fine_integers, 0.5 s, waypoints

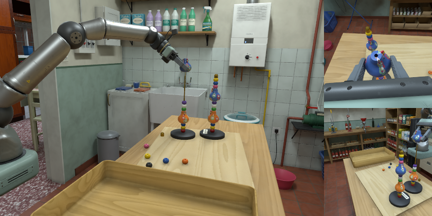R 574 -544 348, 14 -76 -64, -98 -17 0, 53. Camera -515 -803 406, 92 32 -22, 33 -94 2
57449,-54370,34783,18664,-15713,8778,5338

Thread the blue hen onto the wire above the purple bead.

57459,-54399,26244,18663,-15706,8776,4388
